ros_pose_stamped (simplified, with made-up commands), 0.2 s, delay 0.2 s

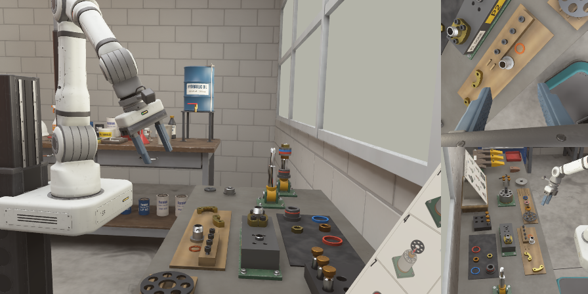R 385 -157 272, 33 23 -92, -55 -74 -39, 56. Base. Camera 679 -957 397, -16 98 -13, 99 17 2
pose: {position: {x: 0.3853, y: -0.1572, z: 0.2717}, orientation: {x: -0.924, y: 0.321, z: -0.119, w: 0.167}}
gripper: {position: 0.0558}
base: {forward: 0.0000, left: 0.0000, turn_left: 0.000}

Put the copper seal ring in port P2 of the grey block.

pose: {position: {x: 0.4272, y: -0.1269, z: 0.2872}, orientation: {x: -0.977, y: 0.082, z: -0.186, w: 0.059}}
base: {forward: -0.0001, left: 0.0000, turn_left: 0.000}
